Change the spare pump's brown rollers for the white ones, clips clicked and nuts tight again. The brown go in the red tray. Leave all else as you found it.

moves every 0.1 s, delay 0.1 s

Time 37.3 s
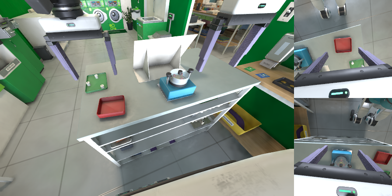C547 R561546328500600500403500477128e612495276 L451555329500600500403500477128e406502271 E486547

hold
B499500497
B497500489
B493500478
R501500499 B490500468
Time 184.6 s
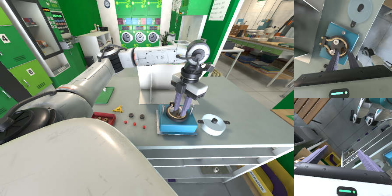C539 R615549220500600500434500575128e593498150 L538588330500600501550500413033e465532346 E548539

hold
hold
L500505500
L500510500
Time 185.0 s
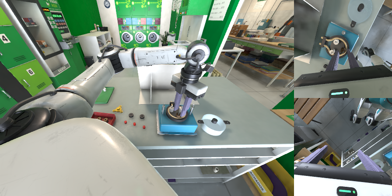C539 R615549220500600500434500575128e593498150 L538589330500600500550500413033e465533346 E548539

L500512500
L500511500499500500480
L500507500
L500503500500500500500
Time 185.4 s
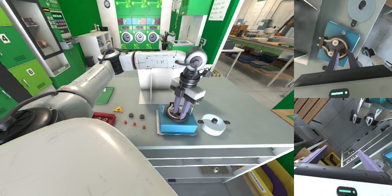C539 R615549220500600500434500575128e593498150 L538593330500600500550500413033e465535346 E548539

hold
hold
hold
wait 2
L500492500500500500490
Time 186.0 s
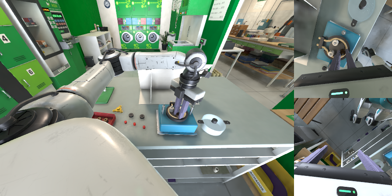C539 R615549220500600500434500575128e593498150 L538594330500600500550500413020e465535346 E548539

L500483500
L500477500
L499474500
L492476500500499500500
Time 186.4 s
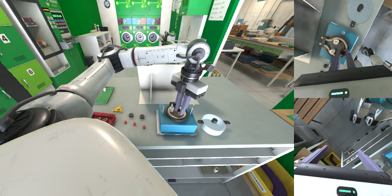C539 R615549220500600500434500575128e593498150 L538584330500600500550500413020e466531346 E548539

L482481499500498500500
L468488499500498500500e472492501
L456492499500498501500e459497501
L449497498500498501500e452503499
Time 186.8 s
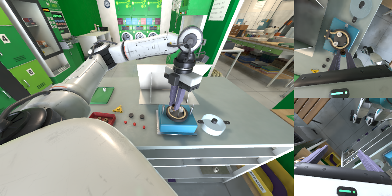C539 R615549220500600500434500575128e593498150 L525578330501600501552500415020e453529347 E548539

L447502498499498501500
L446504498
L446506498499499501500
L447508498500498501500
